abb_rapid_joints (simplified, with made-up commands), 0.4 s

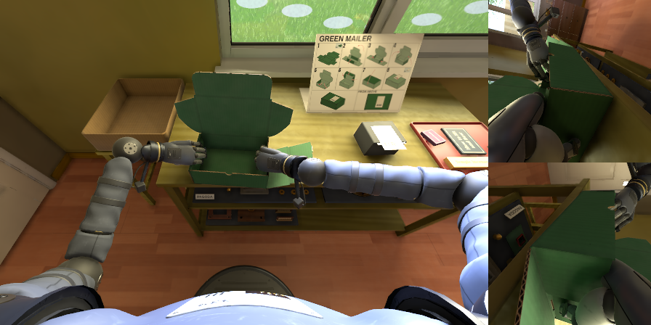R joints 60 46 -95 111 5 -30 4, 536 -75 29, 76 -3 -65, 4 100 1, 0, tips 14 38 123, 22 50 125, 8 49 125, -12 49 121, -27 49 109. L joints 13 25 -7 99 74 -72 -99, 534 167 33, 57 -24 -79, 18 97 -17, 4, tips 16 -40 122, 21 -58 125, 4 -59 124, -12 -65 121, -28 -63 109. Torso joints 604. Base. Head 0 54. Camera 121 1 585, 58 0 -81, 0 -100 0
T_ROB_R: MoveAbsJ [59.6,45.9,-94.7,111.3,4.6,-29.6,3.9], v10, fine, tool0;
T_ROB_R: g_MoveTo 0.0;
T_ROB_R: Set_thumb [13.7,37.9,123.4];
T_ROB_R: Set_index [21.6,49.8,125.4];
T_ROB_R: Set_middle [8.1,49.5,124.5];
T_ROB_R: Set_ring [-11.9,49.2,121.0];
T_ROB_R: Set_little [-26.7,48.9,109.1];
T_ROB_L: MoveAbsJ [13.3,25.1,-7.4,99.2,74.2,-72.4,-98.8], v10, fine, tool0;
T_ROB_L: g_MoveTo 3.7;
T_ROB_L: Set_thumb [16.3,-40.0,122.0];
T_ROB_L: Set_index [21.5,-58.1,124.7];
T_ROB_L: Set_middle [4.3,-59.3,124.0];
T_ROB_L: Set_ring [-12.1,-65.5,120.8];
T_ROB_L: Set_little [-27.8,-62.9,109.5];
Set_torso [603.9];
Set_base [0.0,0.0,0.0];
Set_head [0.1,54.4];

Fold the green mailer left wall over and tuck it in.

T_ROB_R: MoveAbsJ [57.8,45.5,-93.9,109.8,2.1,-29.2,4.4], v20, fine, tool0;
T_ROB_R: Set_thumb [20.7,75.4,102.5];
T_ROB_R: Set_index [18.2,27.2,113.4];
T_ROB_R: Set_middle [5.3,39.7,119.3];
T_ROB_R: Set_ring [-11.5,46.4,119.8];
T_ROB_R: Set_little [-26.5,47.6,108.6];
T_ROB_L: MoveAbsJ [12.2,24.3,-7.4,96.4,75.5,-70.7,-103.5], v30, fine, tool0;
T_ROB_L: g_MoveTo 0.0;
T_ROB_L: Set_thumb [18.7,-63.5,110.5];
T_ROB_L: Set_index [20.2,-44.6,119.1];
T_ROB_L: Set_middle [4.6,-52.4,121.0];
T_ROB_L: Set_ring [-12.1,-62.8,120.8];
T_ROB_L: Set_little [-27.7,-61.0,108.8];
Set_torso [603.0];
Set_base [0.1,0.0,0.0];
